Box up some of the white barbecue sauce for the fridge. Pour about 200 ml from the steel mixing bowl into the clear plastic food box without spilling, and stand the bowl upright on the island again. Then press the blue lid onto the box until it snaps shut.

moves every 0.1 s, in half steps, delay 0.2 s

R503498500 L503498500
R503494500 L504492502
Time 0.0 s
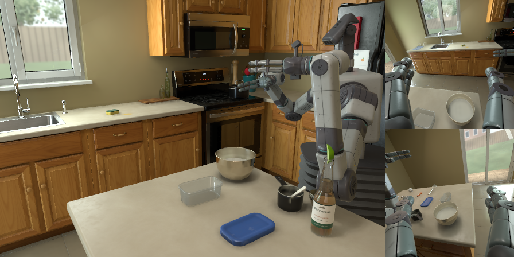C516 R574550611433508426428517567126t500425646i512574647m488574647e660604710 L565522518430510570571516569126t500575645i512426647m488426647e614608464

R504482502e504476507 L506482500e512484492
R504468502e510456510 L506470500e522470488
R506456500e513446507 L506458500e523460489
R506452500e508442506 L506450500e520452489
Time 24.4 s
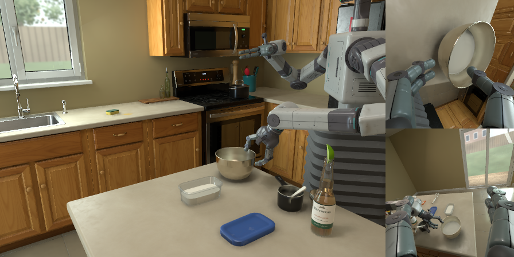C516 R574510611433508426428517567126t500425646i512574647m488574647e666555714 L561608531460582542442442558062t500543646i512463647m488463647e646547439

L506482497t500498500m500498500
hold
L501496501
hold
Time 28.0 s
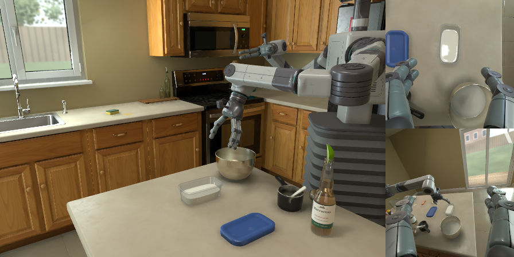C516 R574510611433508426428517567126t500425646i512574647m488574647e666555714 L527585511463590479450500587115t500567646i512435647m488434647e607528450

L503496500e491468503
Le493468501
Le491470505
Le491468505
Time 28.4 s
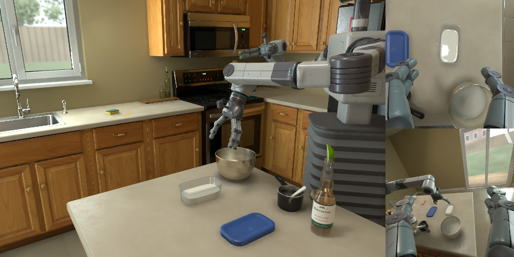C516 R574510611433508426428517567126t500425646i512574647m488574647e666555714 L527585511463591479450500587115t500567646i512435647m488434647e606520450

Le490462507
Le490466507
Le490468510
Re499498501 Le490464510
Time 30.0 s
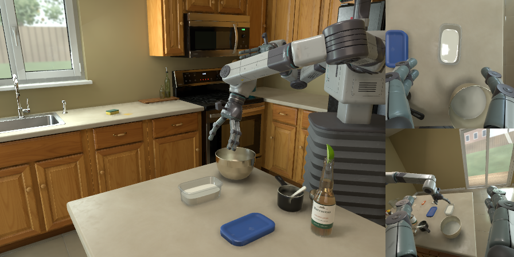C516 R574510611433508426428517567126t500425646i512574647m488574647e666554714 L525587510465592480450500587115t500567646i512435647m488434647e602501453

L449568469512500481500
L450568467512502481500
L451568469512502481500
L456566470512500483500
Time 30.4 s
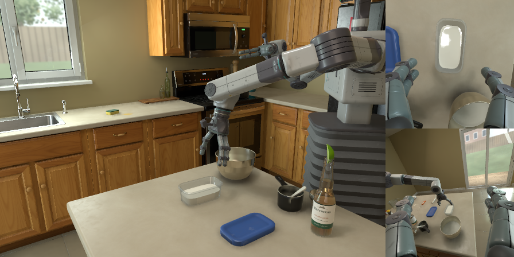C516 R574510611433508426428517567126t500425646i512574647m488574647e666554714 L515601504479597487450500587115t500567646i512435647m488434647e597506458

L468560481509500489500
L482552487504502493500
L493542496
L501540499
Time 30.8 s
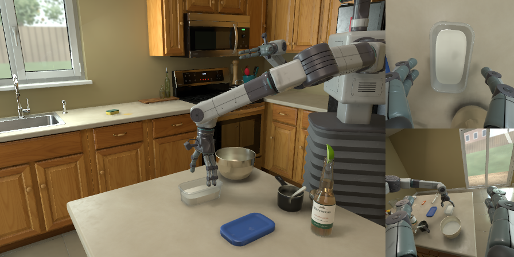C516 R574510611433508426428517567126t500425646i512574647m488574647e666554714 L507616499491599495451500587115t500567646i512435647m488434647e590516466

L504528502
L503518500
L501506501
hold
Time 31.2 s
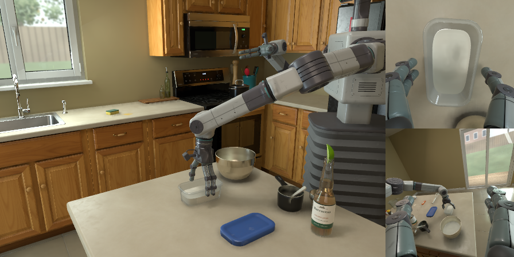C516 R574510611433508426428517567126t500425646i512574647m488574647e666554714 L506624499491599495451500587115t500567646i512435647m488434647e588521469

hold
hold
Lt500495500i500505500m500504500
Lt500489500i500510500m500510500
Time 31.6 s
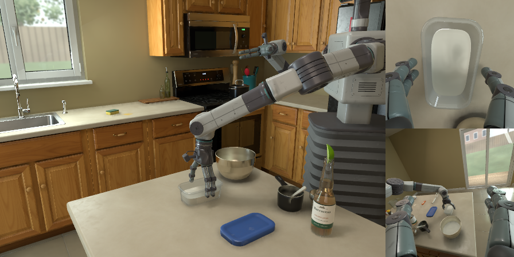C516 R574510611433508426428517567126t500425646i512574647m488574647e666554714 L506625499491599495451500587115t500567646i512435647m488434647e588522470

Lt500489500i500511500m500511500
Lt500492500i500511500m500511500
Lt500495500i500511500m500511500
Lt500496500i500504500m500509500
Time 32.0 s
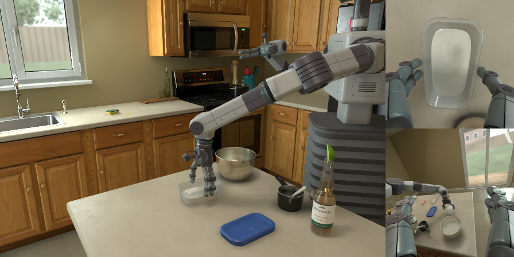C516 R574510611433508426428517567126t500425646i512574647m488574647e666554714 L506625499491599495451500587096t500557646i512444647m488444647e588522470

Lt500495500i500504500m500504500
Lt500498500i500500499m500499500
Lt500491501i500511500m500509500
Lt500477499i500521499m500521498
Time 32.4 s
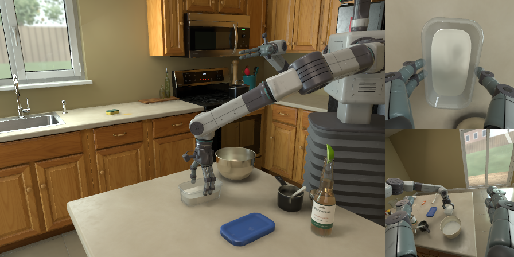C516 R574510611433508426428517567126t500425646i512574647m488574647e666554714 L506625499491599495451500587085t500553646i512450647m488451647e588522470

Lt500465495i500530497m500529496
hold
Lt500462493i500530495m500529495
L503496500t500466494i500528496m500526496
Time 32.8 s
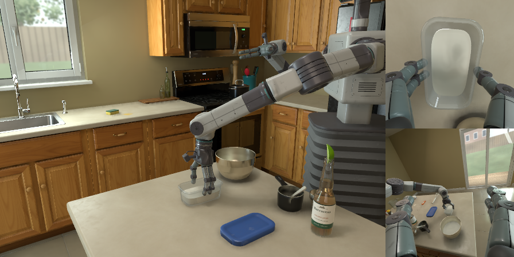C516 R574510611433508426428517567126t500425646i512574647m488574647e666554714 L506625499491599495451500587080t500551646i512454647m488455646e588522469

L503492500t500471496i500524497m500523497
L503486500t500476498i500520498m500519498
L501474501t500480499i500517499m500516499
L503464503t500483499i500514499m500513499
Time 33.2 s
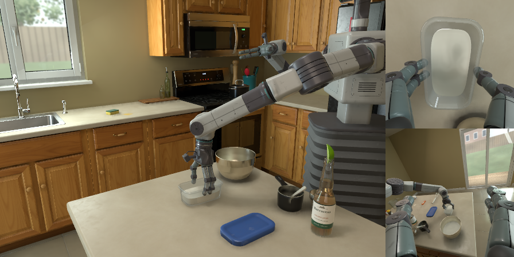C516 R574510611433508426428517567126t500425646i512574647m488574647e666554714 L506625499491599495451500587080t500552645i512454646m488455646e588522469

L503456503t500485500i500512500m500511500
L503456500t500486501i500511500m500510500
L503462500t500487501i500510500m500509500
L501470501t500486500e500484500
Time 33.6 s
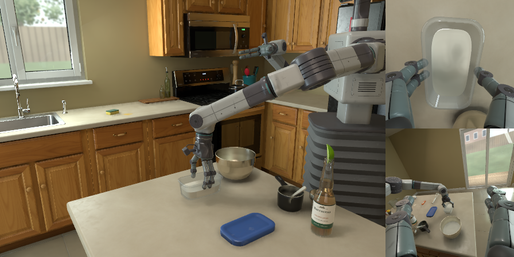C516 R574510611433508426428517567126t500425646i512574647m488574647e666554714 L506618499491599495451500587081t500553645i512454647m488455646e589519468

L503482503t500484500i500512500m500511500
Lt500483499i500513499
Lm500512499
L503494500
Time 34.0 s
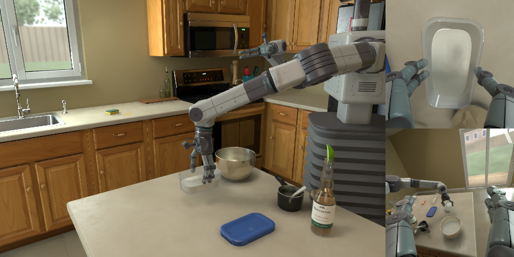C516 R574510611433508426428517567126t500425646i512574647m488574647e666554714 L506614499491599495451500587081t500553645i512454647m488455647e589516466

Lt500483500
hold
Lt500485500i500511499m500510499
hold
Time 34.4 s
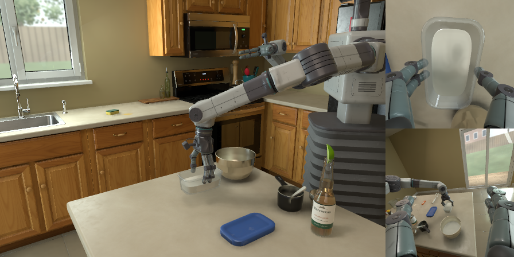C516 R574510611433508426428517567126t500425646i512574647m488574647e666554714 L506614499491599495451500587081t500553645i512454646m488455646e589516467

L504492502t500486501m500509500
L505486506t500486500i500510500
L505480509t500487500
L510470513
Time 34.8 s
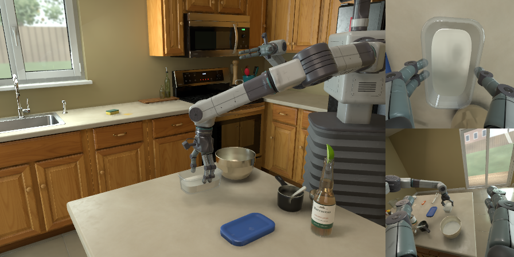C516 R574510611433508426428517567126t500425646i512574647m488574647e666554714 L506614499491599495451500587081t500553645i512454646m488455646e589516466

L515460522t500486500i500511500m500510500
L519452529500498503500t500484500i500512500m500511500
L523448539498500504500
L528446548497500506500
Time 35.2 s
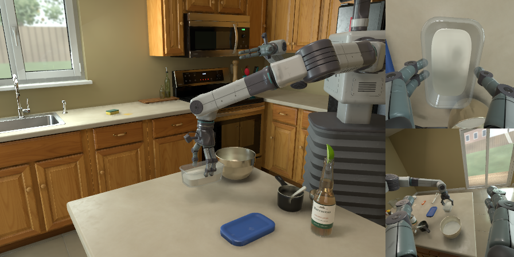C516 R574510611433508426428517567126t500425646i512574647m488574647e666554714 L508608502491599495451500587081t500553645i512454646m488455647e590513465

L531452550496500507500
L532458555496500507500
L536464562494500508500m500512499e493472513
L539474565494500508500
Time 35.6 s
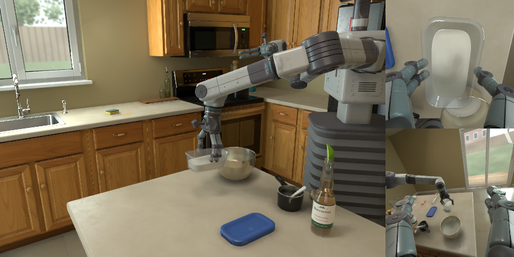C516 R574510611433508426428517567126t500425646i512574647m488574647e666554714 L514598512486599492451500587081t500553645i512454646m488455647e592508463

L539482565494500508500
L538488563494500508500
L535492560495500510500
L530494549494500508500t500485500m500510500
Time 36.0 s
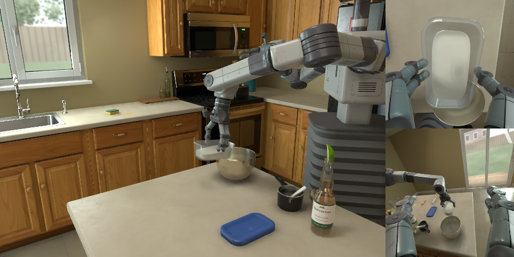C516 R574510611433508426428517567126t500425646i512574647m488574647e666554714 L521594526479597488451500587081t500553645i512454647m488455646e591503465

L527494543496500507500
L519494529498500504500
L514496517500500503500
L508496509
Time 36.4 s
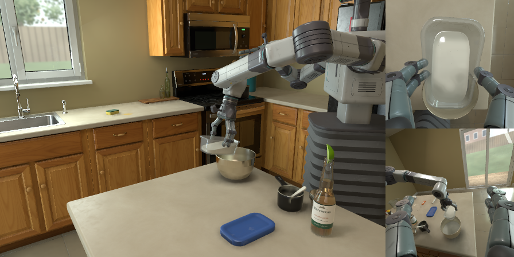C516 R574510611433508426428517567126t500425646i512574647m488574647e666554714 L527593536473595485451500587081t500553645i512454647m488455647e588501470

L506496503
L503494500499500501500t500484500m500512499
hold
hold
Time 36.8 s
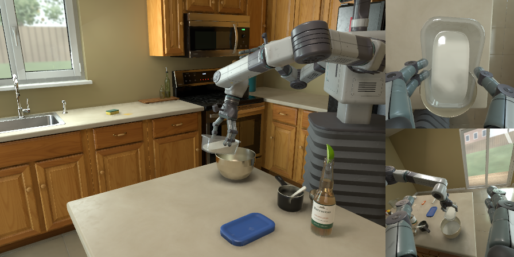C516 R574510611433508426428517567126t500425646i512574647m488574647e666554714 L528593538472595485451500587081t500553645i512454647m488455647e587501471

hold
hold
L503496500
L504496499t500485500m500510499
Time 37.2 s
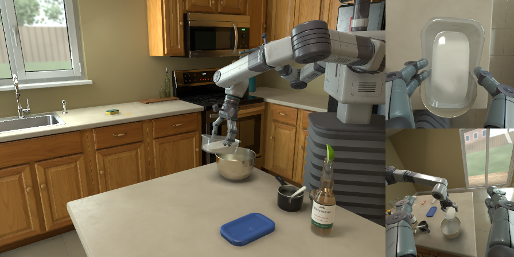C516 R574510611433508426428517567126t500425646i512574647m488574647e666554714 L528593538472595484451500587081t500553645i512454647m488455647e587500472

hold
hold
hold
L503496500499500501500i500511499m500510500
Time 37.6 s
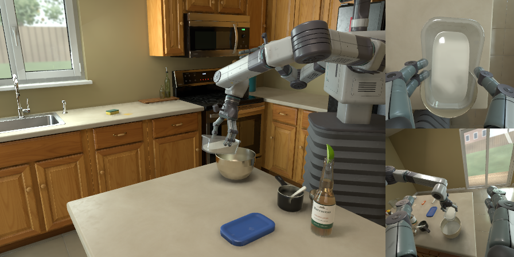C516 R574510611433508426428517567126t500425646i512574647m488574647e666554714 L528593538472595484451500587081t500553645i512454647m488455646e587500471

L503496500498500504500
L504496502497500508500t500486500
L506498500494500511500
L507498502490500515500e491484520
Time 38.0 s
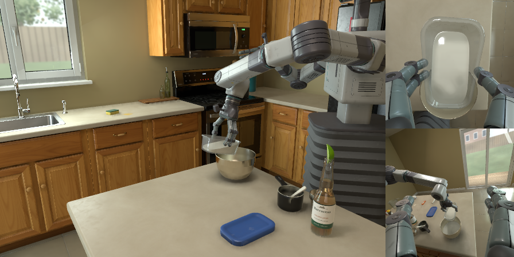C516 R574510611433508426428517567126t500425646i512574647m488574647e666554714 L528594538470594483451500587081t500553645i512454646m488455646e587500472

L508498503490500518500
L508496506491500517500
L507496502491500514500
L506496500494500511500
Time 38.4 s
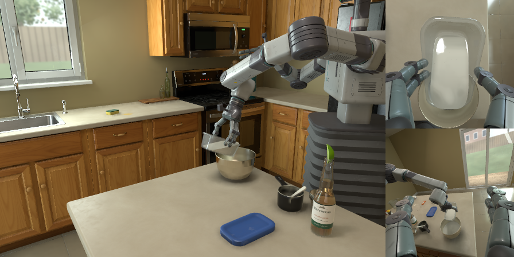C516 R574510611433508426428517567126t500425646i512574647m488574647e666554714 L529594538459588477451500587081t500553645i512454646m488455646e586498474

L504496502496500507500t500487500i500510500m500509500
L506496500496500504500
L504496499497500503500
L503496500500500503500
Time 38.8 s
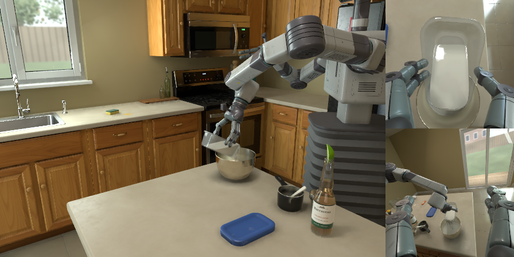C516 R574510611433508426428517567126t500425646i512574647m488574647e666554714 L529594538453584473451500587081t500553645i512454646m488455647e585497477

L504496502500500503500t500486500m500510500
Li500511500
Lt500485500
L501496499501500499500
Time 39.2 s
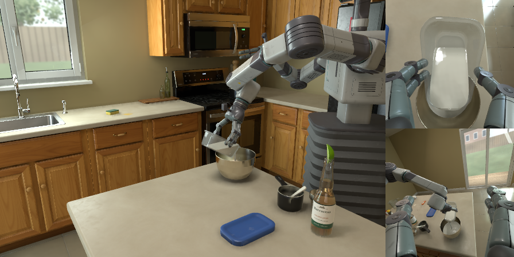C516 R574510611433508426428517567126t500425646i512574647m488574647e666554714 L530594539451583473451500587081t500553645i512454646m488455647e584497478

L501496499503500494500m500511499
L500494497506500489500
L497494497509500483500
L496492496510500482500
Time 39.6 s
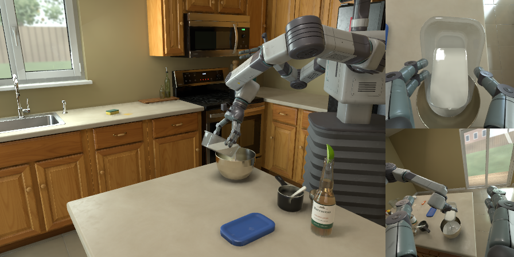C516 R574510611433508426428517567126t500425646i512574647m488574647e666554714 L530594539454585474451500587081t500553645i512454646m488455647e584497477

L497492497513500482500
L499492496512500483500
L500494497507500487500
L500494500505500490500t500486500i500510500m500509500
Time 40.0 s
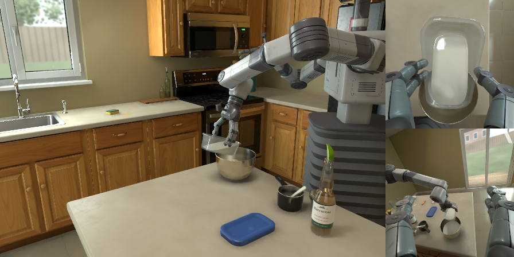C516 R574510611433508426428517567126t500425646i512574647m488574647e666554714 L529594538466592481451500587081t500553645i512454646m488455646e586499473

L501494499504500493500
hold
hold
Lt500485500i500511500m500511500
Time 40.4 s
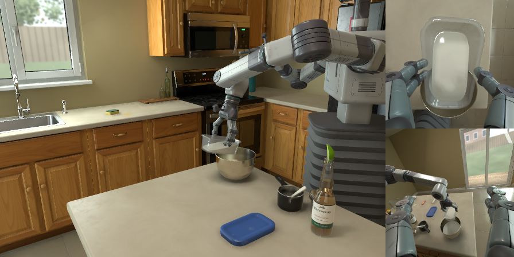C516 R574510611433508426428517567126t500425646i512574647m488574647e666554714 L528593538472595484451500587081t500553645i512454646m488455647e587500472

hold
hold
L499496496
L493496487500500497500
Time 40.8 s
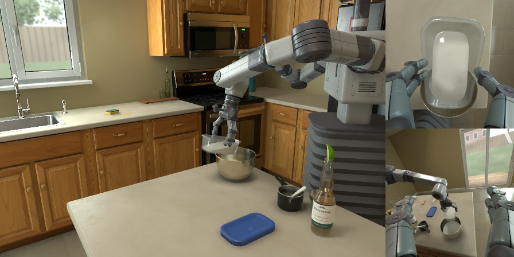C516 R574510611433508426428517567126t500425646i512574647m488574647e666554714 L528593538472595485451500587081t500553645i512454646m488455647e587500471

L488496473503500494500
L483494461504500493500
L475496447504500493500
L469498438506500492500
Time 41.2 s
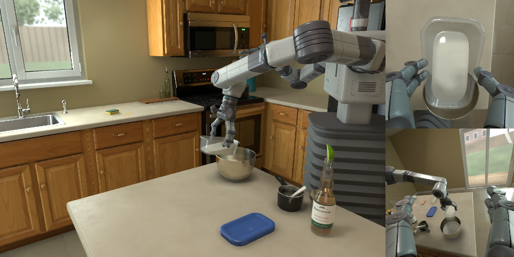C516 R574510611433508426428517567126t500425646i512574647m488574647e666554714 L526593534475596486451500587081t500553645i512454646m488455647e588501470

L464504432507500490500t500484500i500512499m500511499
L460510428507500487500e507518487
L461520430506500489500e502518496
L466528435506500492500i500511500e496522501
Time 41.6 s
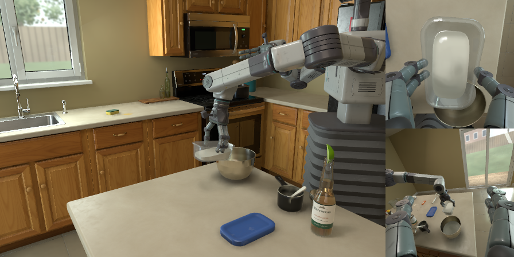C516 R574510611433508426428517567126t500425646i512574647m488574647e666554714 L518595520482598490451500587081t500553645i512454646m488455647e592504464

L471540440504500493500t500485500m500510499
L473546448504500496500t500486500i500510500m500509500
L480554458503500497500
L484556466501500499500t500487500
